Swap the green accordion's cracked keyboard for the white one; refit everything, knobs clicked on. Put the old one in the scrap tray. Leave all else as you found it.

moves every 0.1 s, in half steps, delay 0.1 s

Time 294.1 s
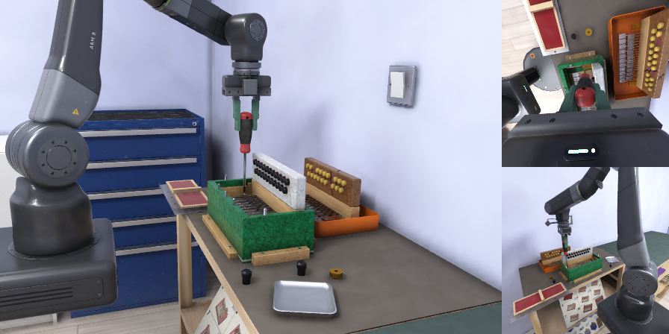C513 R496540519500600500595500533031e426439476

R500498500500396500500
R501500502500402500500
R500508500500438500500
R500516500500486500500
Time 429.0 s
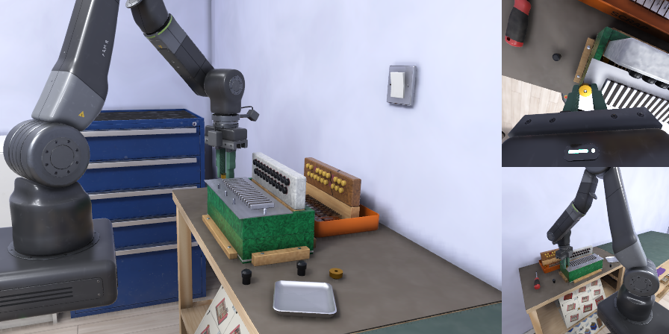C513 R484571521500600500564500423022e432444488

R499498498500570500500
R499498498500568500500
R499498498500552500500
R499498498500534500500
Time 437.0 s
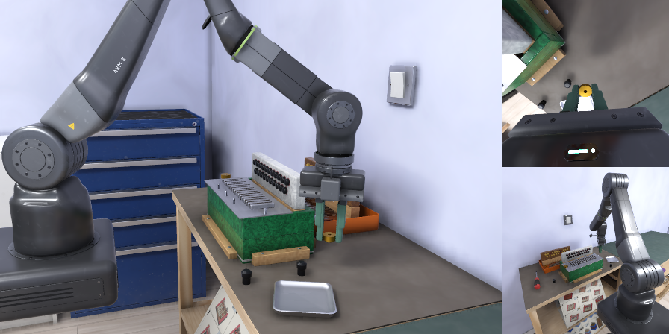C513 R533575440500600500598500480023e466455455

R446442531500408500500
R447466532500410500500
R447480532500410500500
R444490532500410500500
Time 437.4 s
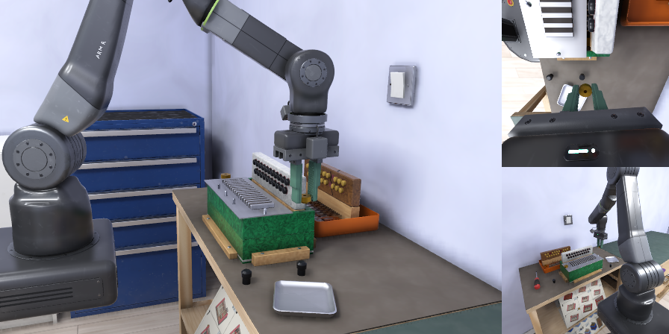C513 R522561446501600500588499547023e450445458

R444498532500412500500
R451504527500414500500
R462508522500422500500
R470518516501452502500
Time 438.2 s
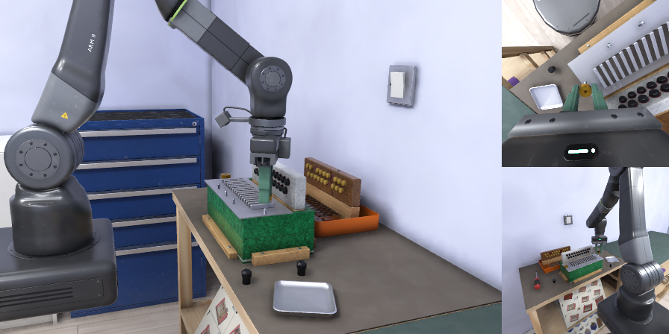C513 R505565456500600501518499598023e440441461

hold
hold
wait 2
R498502501
R498506501
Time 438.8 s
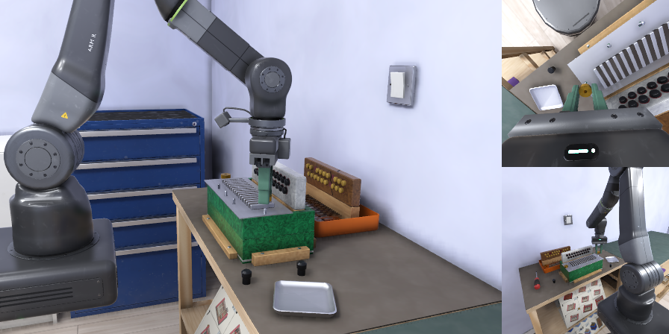C513 R505565456500600501518499598023e440441461

R498508501
R498508501499500498500
R497508500
R497510500
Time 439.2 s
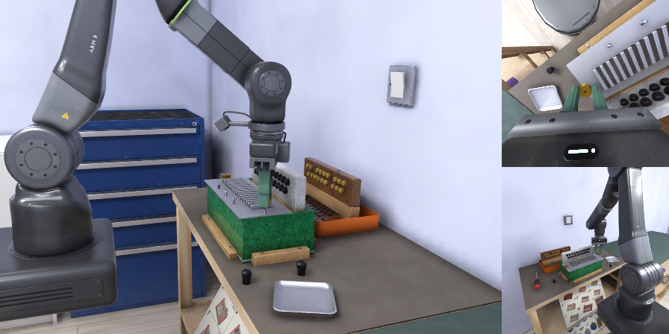C513 R506567456500600500518500598023e442441461

R497510500
R498508501
R498508501
R498510501
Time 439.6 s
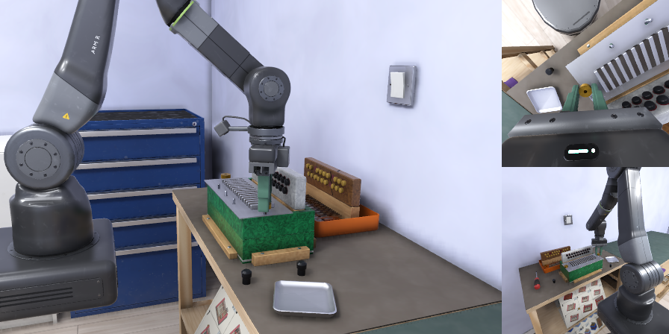C513 R505569456500600500518500598023e443442462

R498508501
R498498501
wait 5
R498498501500508500500
R498498501500548500500
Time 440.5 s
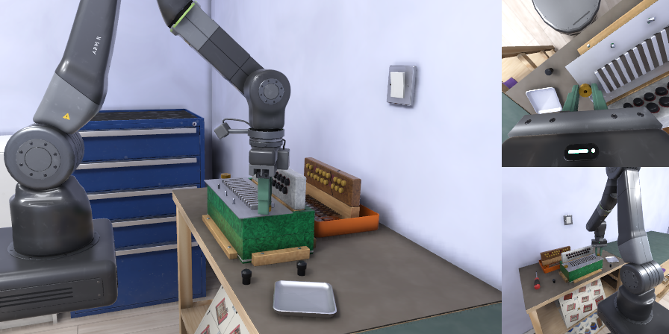C513 R505570456500600500518500598023e444443462

R498498501500590500500
R500498503500608500500
R500498503500612500500
R500498503500614500500
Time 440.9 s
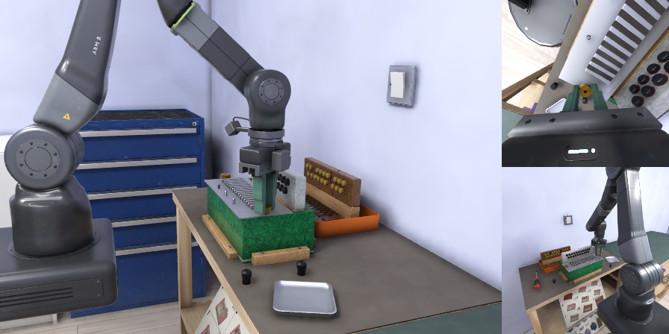C513 R505570456500600500568500573023e444443462

R498498501502614499500
R498498501502612499500
R498498501500612500500
R498498501500614500500
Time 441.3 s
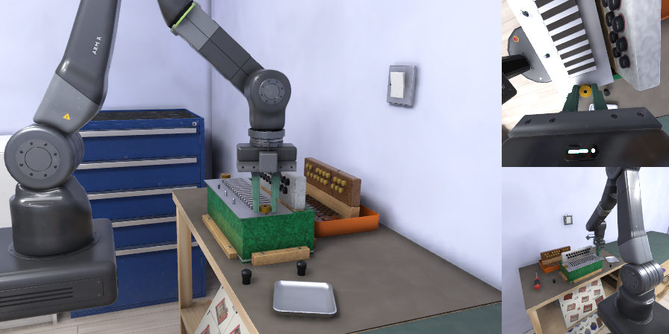C513 R506570456500600500600500496023e444443462

R498498501500614500500
R498498501502612499500
R498498501502612499500
R498498501500614500500
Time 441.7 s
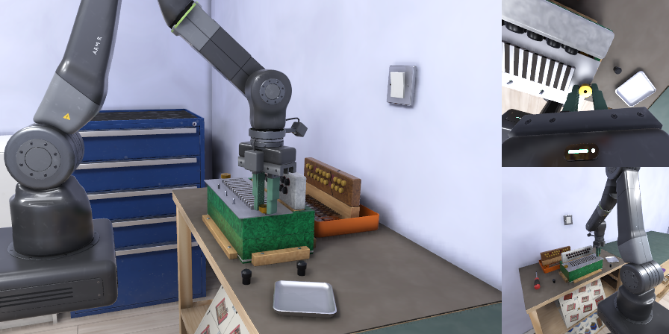C513 R506571456500600500570500428023e444443462

R498498501500614500500
R498498501500612500500
R498498501500612500500
R498498501502614499500
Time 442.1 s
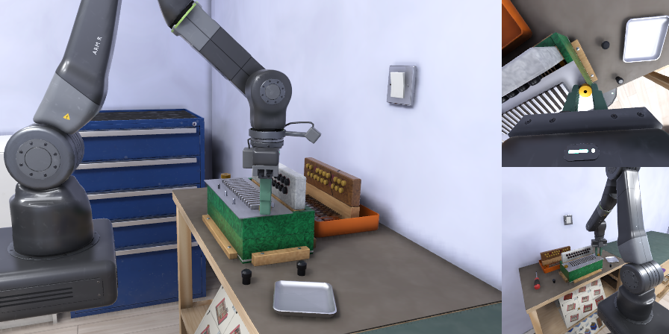C513 R506571456500600500481500402023e444443462

R498498501502614499500
R498498501500614500500
R498498501500614500500
R498498501500612500500
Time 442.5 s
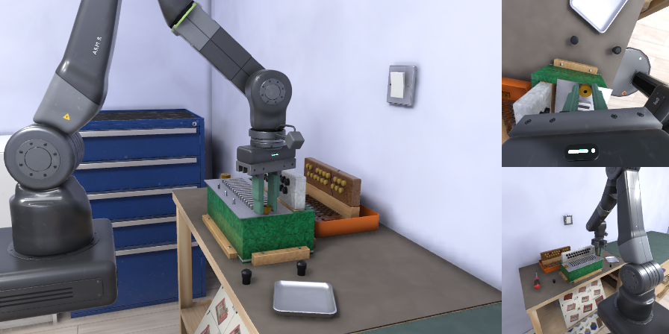C513 R506571455500600500413500451023e445443462

R498498501500612500500
R498498501499614498500
R498498501499614498500
R498498501502614499500
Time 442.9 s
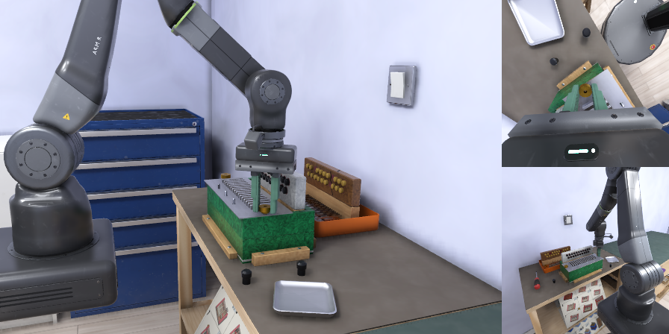C513 R506571455500600500406500534023e444443462

R498500501502606499510
R498500501500564500509
R498498501500522500500
hold
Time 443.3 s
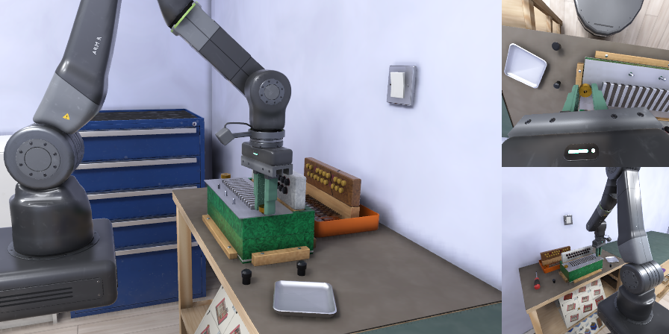C513 R505571455500600500451500587023e444443462

hold
hold
hold
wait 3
R497500500
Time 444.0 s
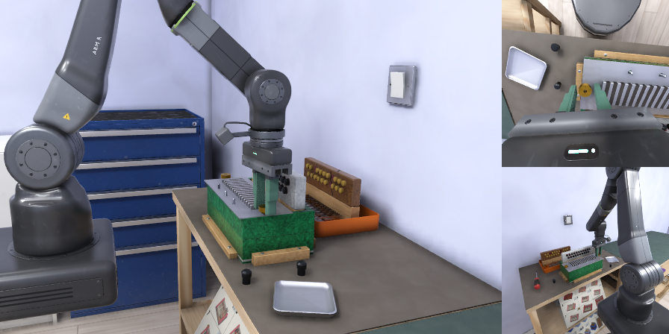C513 R505571456500600500452500588032e444443462

hold
R499500498
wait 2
R498498501500452500500
R498498501500404500500
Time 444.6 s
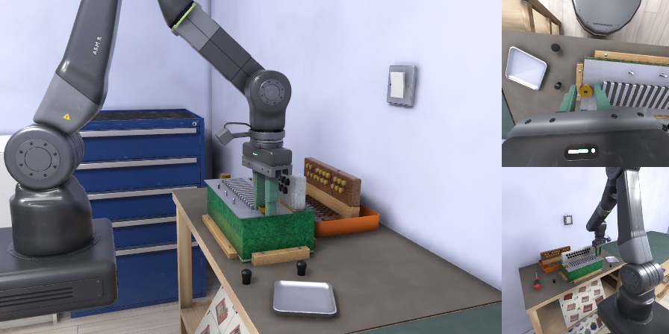C513 R505571455500600500452500588032e444443462

R500500500499388498500
R500500500499388498500
R498498501500388500500
R498498501500386500500
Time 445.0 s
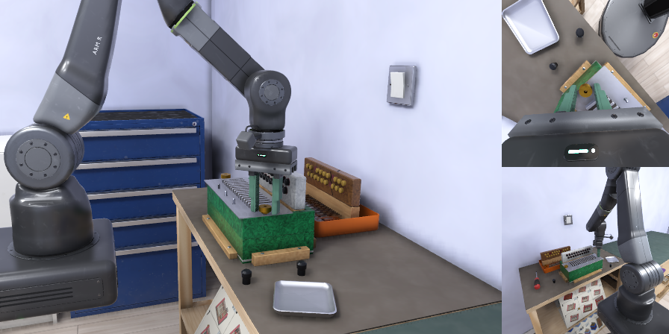C513 R506571455500600500404501528032e444443462

R497500500500386500500
R497500500500388500500
R500498500500388500500
R500498500500386500500
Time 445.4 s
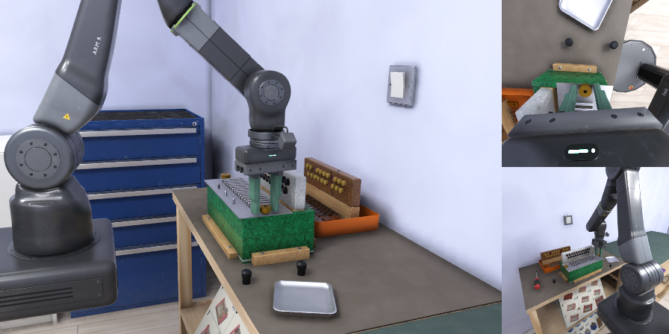C513 R506571456500600500411500455032e444443462

R497500500500386500500
R497500500498388501500
R497498500498388501500
R498498501500388500500
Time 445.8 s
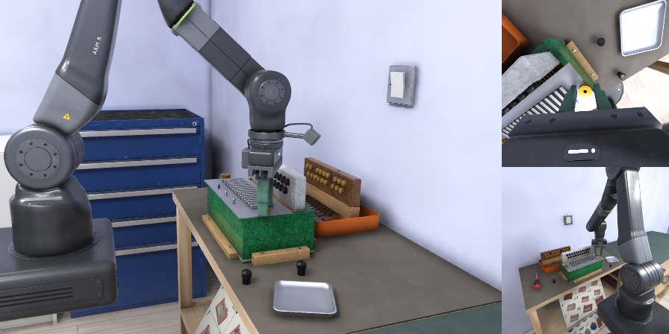C513 R506571455500600500487500401032e445443462

R498498501500388500500
R497498500500386500500
R497500500500386500500
R499500498500388500500
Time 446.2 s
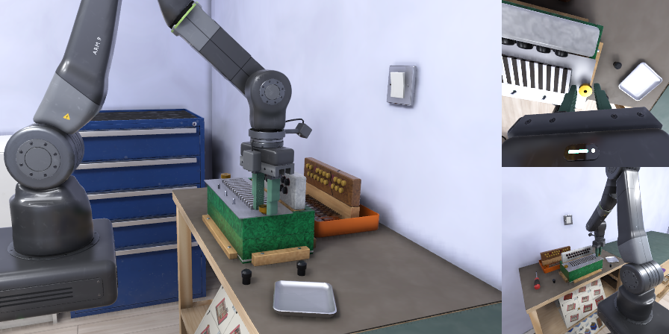C513 R506571456500600500567500425032e444443462

R500500500500388500500
R498498501500386500500
R498498501500386500500
R497498500500388500500
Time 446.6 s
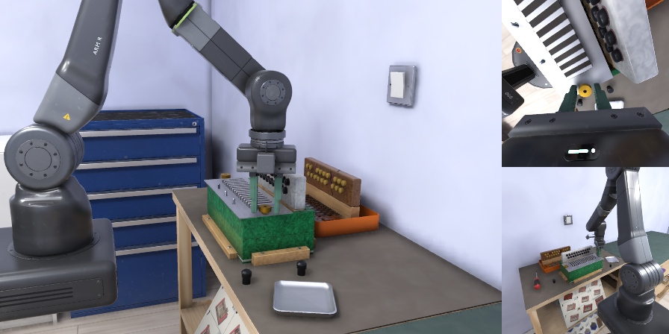C513 R506571456500600500600500502032e445443462

R497500500500388500500
R497500500502386499500
R498498501502386499500
R500498500499396498468
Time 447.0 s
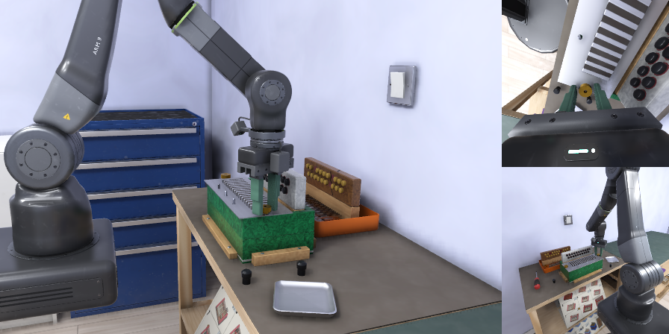C513 R506571456500600500563500577032e445443462

R500498500499436498500
R497500500500478500500
hold
R498498501500500500500
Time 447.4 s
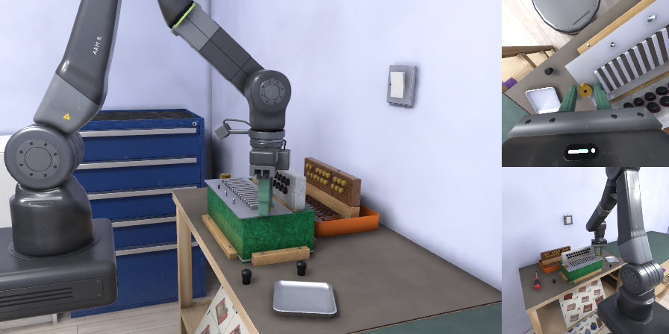C513 R506571456500600500518500598032e444443462

R498498501
hold
hold
hold
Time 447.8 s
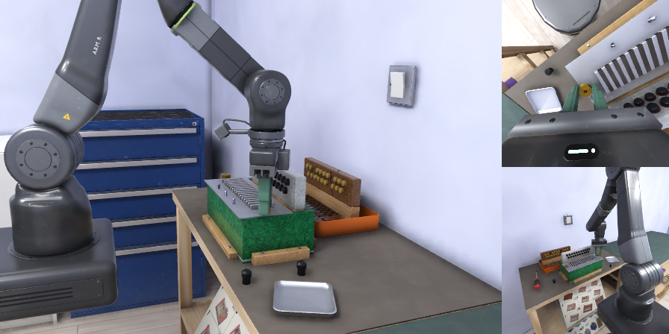C513 R506571456500600500518500598024e444443462

hold
R500500500500508500500
R500500500500548500500
R500500500500590500500
R499500498500610500500
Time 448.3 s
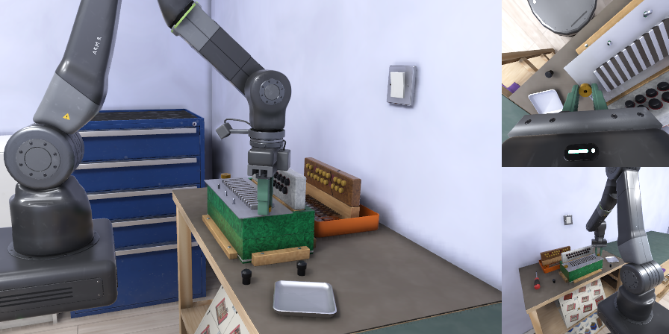C513 R506571456500600500533500594023e444443462

R499500498500614500500
R500500500500612500500
R498500501500612500500
R498500501500614500500
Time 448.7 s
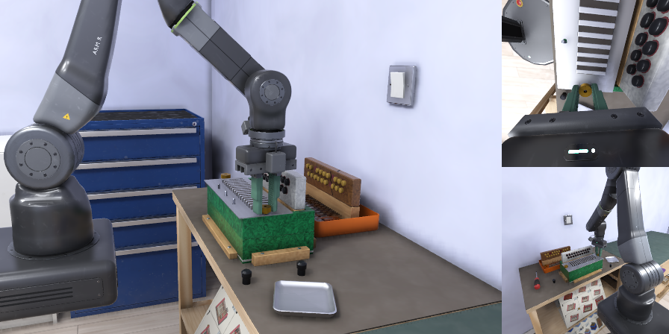C513 R506571456500600500593500538023e445443462

R499500498500614500500
R499500498500612500500
R499500498500612500500
R497500500500614500500
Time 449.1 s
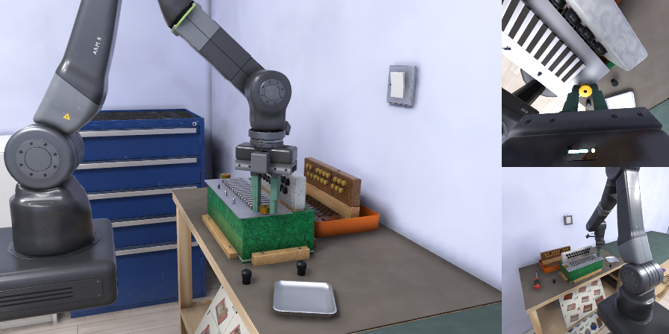C513 R506571456500600500589500454023e445443462

R498500501500614500500
R498500501500612500500
R499500498500612500500
R499500498500614500500
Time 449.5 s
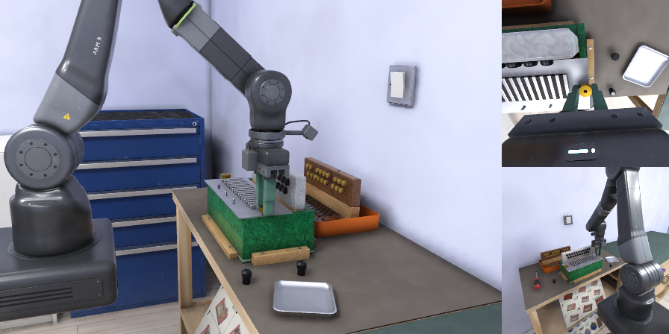C513 R506571456500600500534500406023e445443462

R499500498500614500500
R498500501500612500500
R498500501500612500500
R498500501500614500500
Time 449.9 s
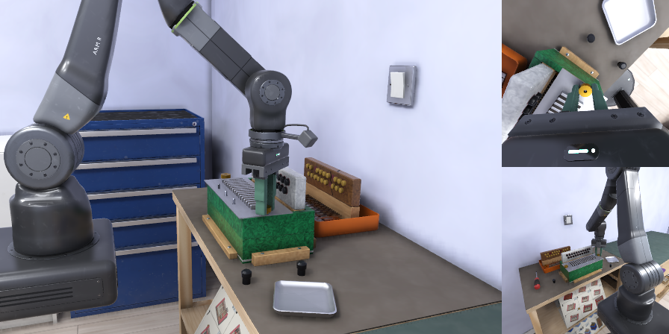C513 R506571456500600500442500419023e445443462

R499500498500614500500
R499500498500614500500
R499500498500614500500
R498500501500612500500
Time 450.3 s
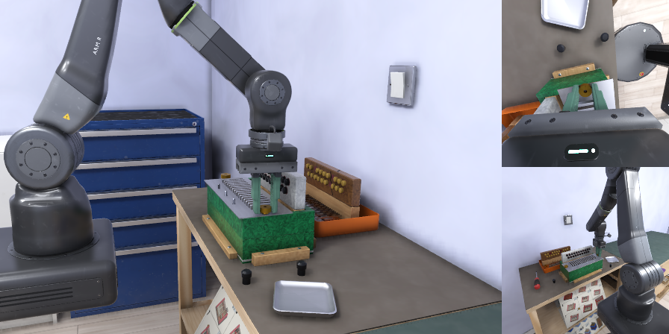C513 R506571456500600500400500492023e445443462

R498500501500612500500
R498500501500614500500
R500500500500606500510
R499500498500564500508
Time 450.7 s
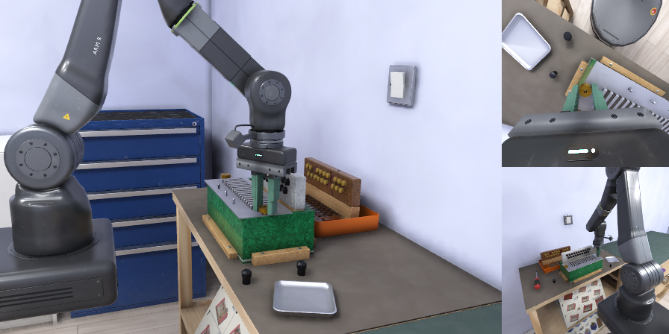C513 R506571456500600500422500562023e445443462

R499500498500522500500
hold
hold
R498498501
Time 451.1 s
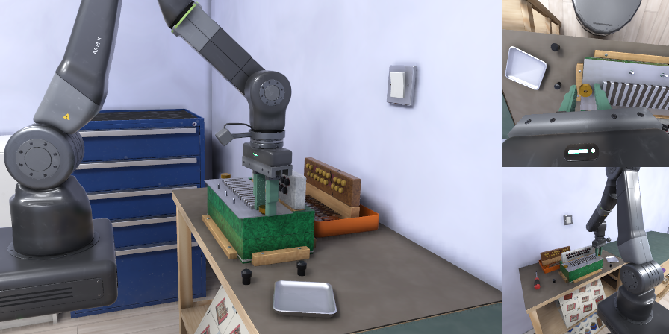C513 R506571455500600500452500588031e445443462

hold
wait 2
R497500500500452500500
R497500500500404500500
R498498501500388500500
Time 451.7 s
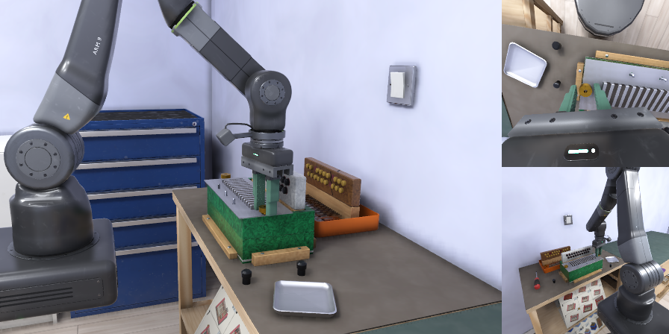C513 R506571455500600500440500580031e445443462

R498498501500388500500
R500498500500388500500
R499500498500388500500
R497500500500386500500
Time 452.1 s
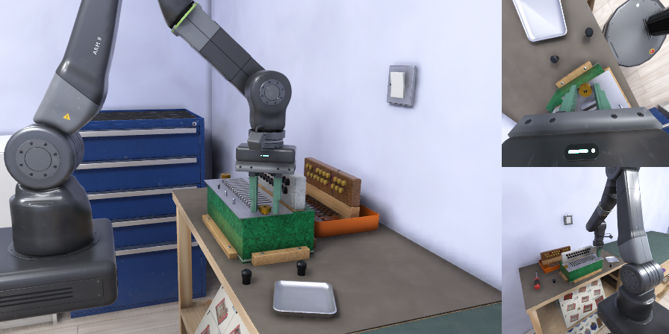C513 R506571456500600500400500507031e445443462

R497500500500386500500
R498498501500388500500
R498498501500388500500
R498498501500386500500
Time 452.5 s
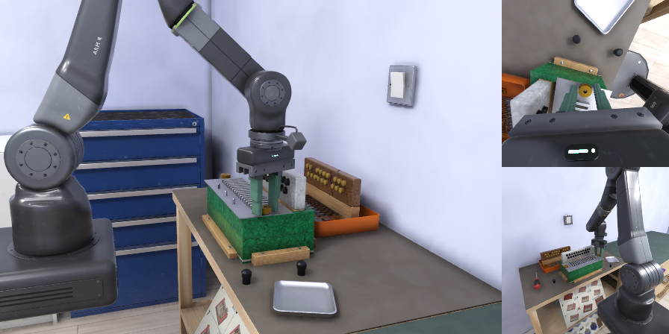C513 R506571456500600500430500429031e445443462

R499500498500386500500
R499500498500388500500
R498498501500388500500
R498498501500388500500
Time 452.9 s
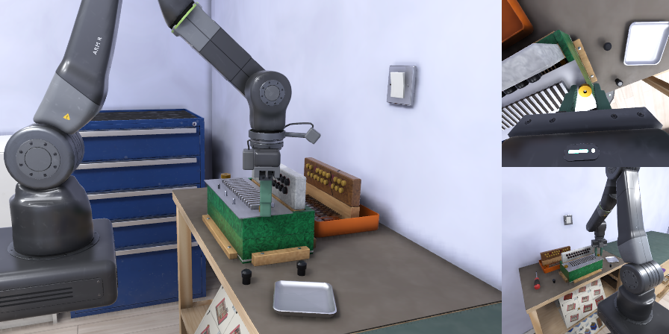C513 R506571455500600500508500400031e445443462

R497498500500386500500
R497500500500386500500
R497500500500388500500
R498500501500388500500
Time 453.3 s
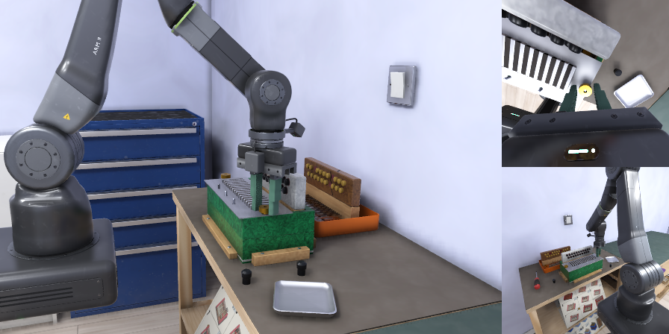C513 R506571456500600500581500442031e445443462

R500498500499386498500
R500498500499386498500
R497498500500388500500
R497500500500388500500
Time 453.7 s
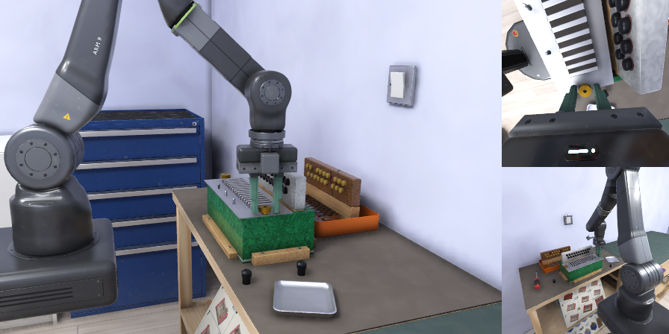C513 R506571456500600500597500524031e445443462

R497500500500388500500
R498498501500386500500
R500498500500394500468
R500498500500436500500
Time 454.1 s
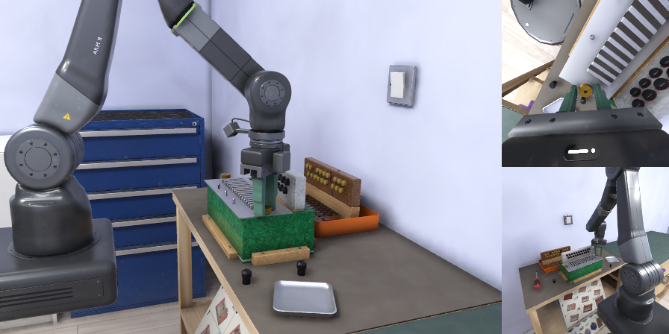C513 R506571456500600500546500589031e445443462

R497500500500478500500
hold
hold
hold
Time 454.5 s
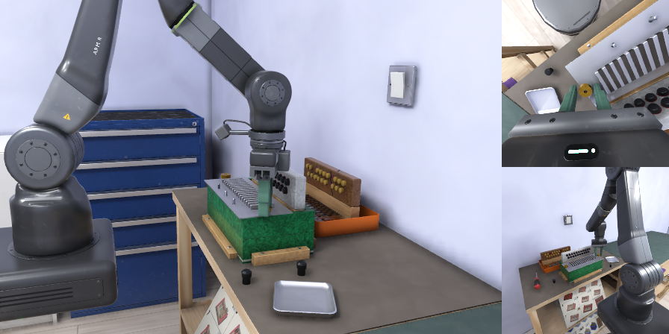C513 R506571456500600500518500598031e445443462

hold
hold
R498498501500508500500
R498498501500548500500
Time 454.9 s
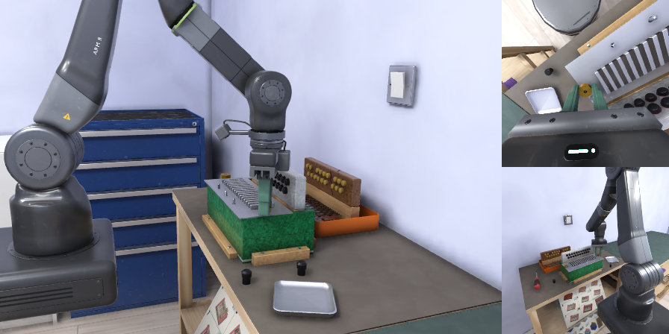C513 R506571456500600500518500598024e445443462

R498498501500590500500
R500498500500608500500
R500498500500612500500
R500498500500614500500
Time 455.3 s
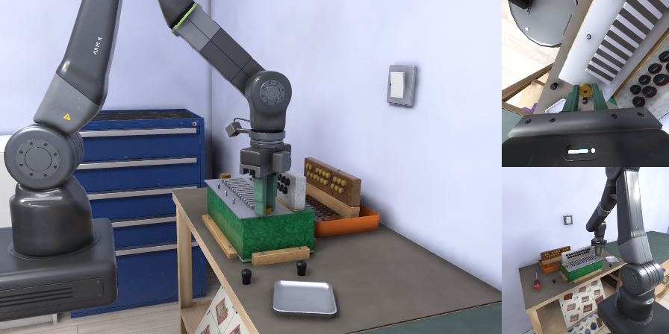C513 R506571456500600500568500573024e445443462

R498498501499614498500
R498498501499614498500
R498498501500612500500
R498498501502612499500
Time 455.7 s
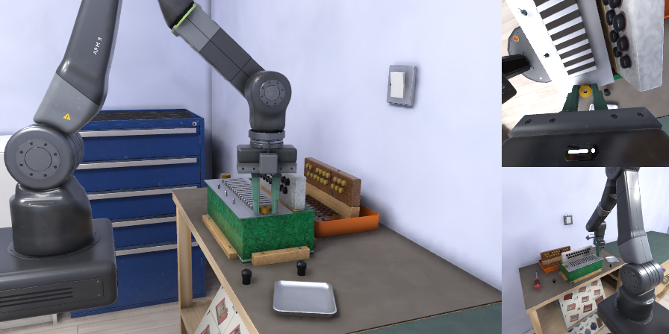C513 R506571456500600500600500506024e445443462

R500498500502614499500
R500498500500614500500
R500498500500612500500
R498498501500612500500
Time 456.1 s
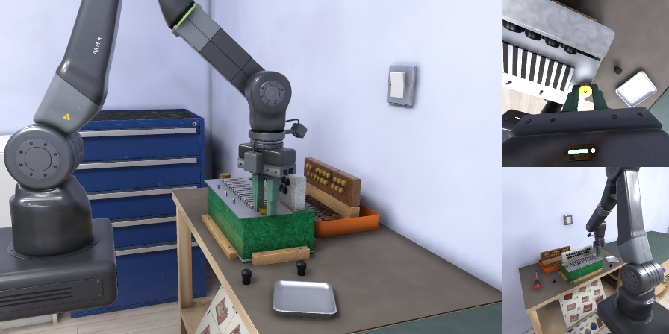C513 R506571456500600500562500421024e445443462

R498498501500614500500
R498498501500614500500
R500498500500612500500
R500498500500612500500
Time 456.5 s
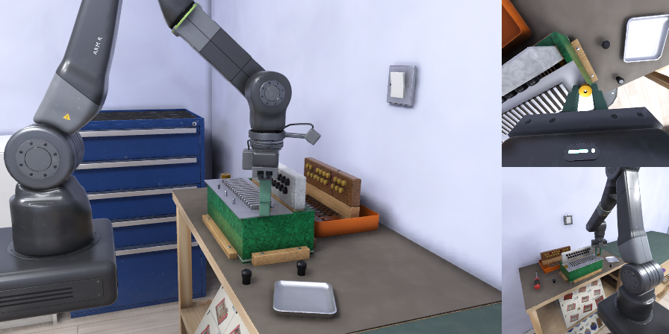C513 R506571456500600500480500402024e445443462

R500498500500614500500
R500498500500614500500
R498498501500614500500
R498498501500612500500
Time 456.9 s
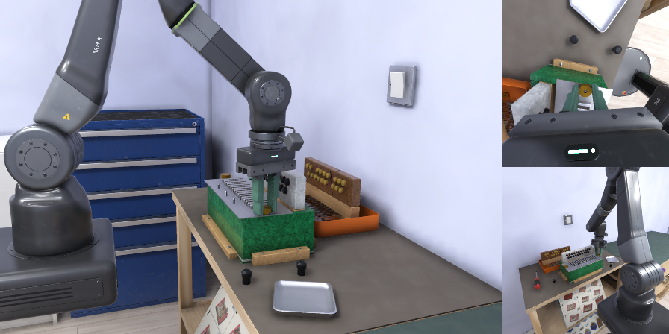C513 R506571456500600500413500451024e445443462

R498498501500612500500
R500498500500614500500
R500498500500614500500
R500498500500612500500
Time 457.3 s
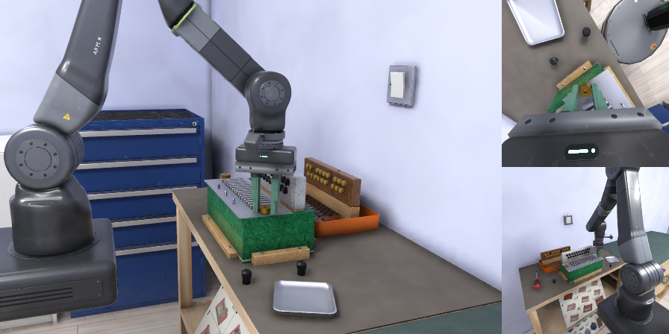C513 R506571456500600500406500534024e445443462

R498498501500604500510
R498498501500566500508
R498498501500524500500
hold
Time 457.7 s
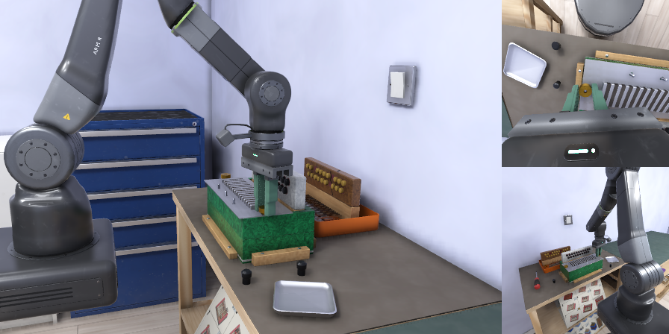C513 R506571456500600500451500587024e445443462

hold
hold
hold
hold
R499500498500452500500
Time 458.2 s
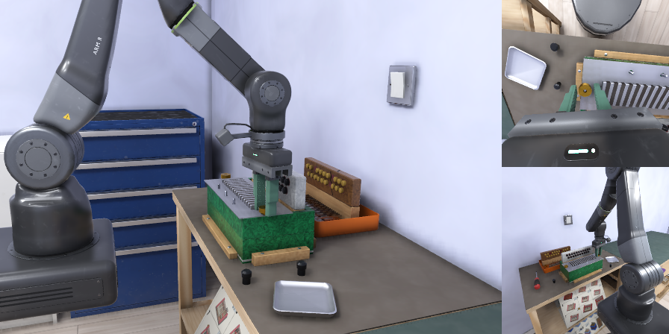C513 R506571456500600500452500588032e445443462

R499500498500404500500
R497498500500388500500
R497498500500388500500
R498498501500386500500
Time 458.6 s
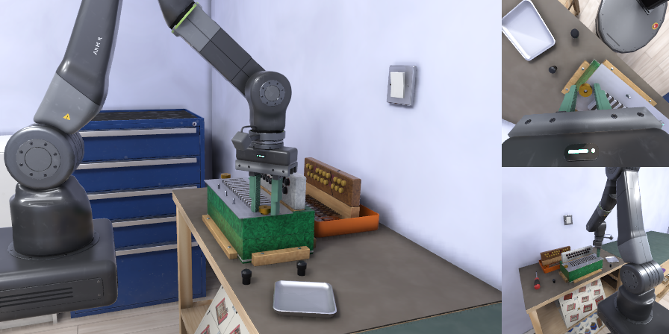C513 R506571456500600500408500539032e445443462

R498500501500386500500
R497500500500388500500
R497498500500388500500
R500498500500386500500
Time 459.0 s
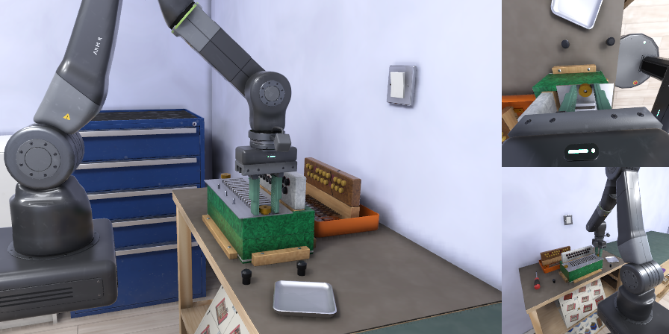C513 R506571456500600500411500455032e445443462

R500498500500386500500
R497500500500388500500
R497500500500388500500
R497498500500388500500
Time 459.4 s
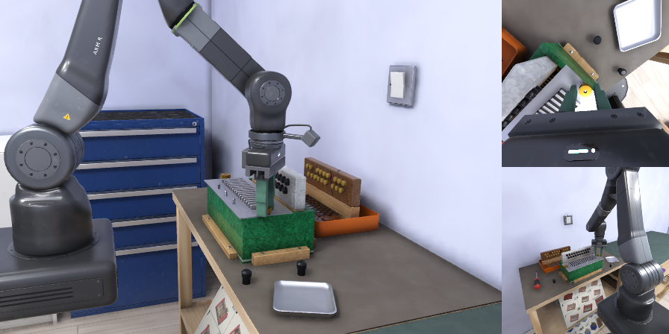C513 R506571456500600500476500403032e445443462

R498498501500388500500
R498498501500386500500
R500500500500386500500
R499500498499388498500
